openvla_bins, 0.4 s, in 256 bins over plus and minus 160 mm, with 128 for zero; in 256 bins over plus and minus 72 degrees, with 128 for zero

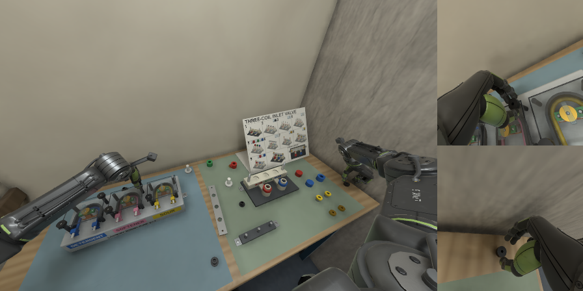R 644 169 714, 0 79 61, 99 9 -11, 33, tips 14 23 124, 24 70 125, 7 71 126, -10 40 66, -21 39 60. L -334 153 598, 0 79 61, 53 52 -67, 16, tips 15 -29 124, 24 -60 126, 6 -60 125, -10 -43 56, -22 -42 51. Base. Camera 1454, 0 -79 -61

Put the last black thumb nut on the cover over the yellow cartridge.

128 143 139 128 128 128 62 129 131 128 129 124 128 127 123 127 128 128 128 128 128 128 128 128 128 128 128 128 4 128 128 128 128 128 128 128 128 128 128 128 128 128 128 128 128 128 128
